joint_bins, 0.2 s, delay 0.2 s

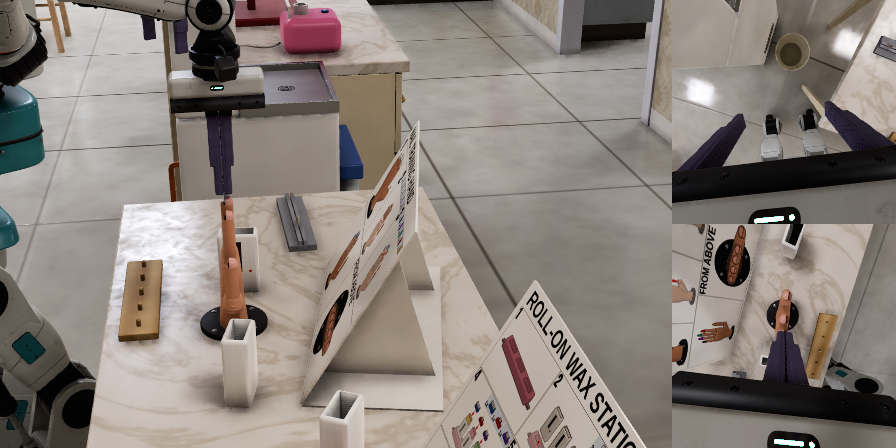R joints 30 133 -55 90 -53 77 83, 192 -662 239, 0 0 -100, -88 47 0, 0. L joints 116 10 -94 81 115 -94 72, 441 -4 276, 0 0 -100, 0 -100 0, 128. Torso joints 347. Base. Camera -471 -1866 802, 53 74 -42, 81 -59 -1

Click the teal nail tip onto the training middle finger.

128 127 127 128 127 126 128 1 128 127 128 127 128 128 128 255 128 128 128 128
